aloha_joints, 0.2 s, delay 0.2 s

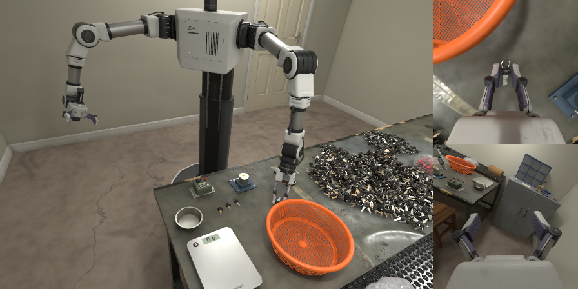R joints 92 35 73 87 -86 -6, 609 -355 228, 55 83 -7, 77 -48 41, 96. L joints 90 34 81 -54 17 -162, 535 502 19, 40 -2 -92, -4 -100 0, 21. Torso joints 823. Camera 1281 458 727, -80 -25 -54, -33 94 5
[1.570, 0.600, 1.414, -0.939, 0.302, -2.820, 0.22, 1.597, 0.615, 1.270, 1.519, -1.498, -0.107, 1.00, 0.823]

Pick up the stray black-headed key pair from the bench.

[1.591, 0.607, 1.428, -0.933, 0.292, -2.836, 0.00, 1.597, 0.615, 1.270, 1.519, -1.498, -0.106, 1.00, 0.823]
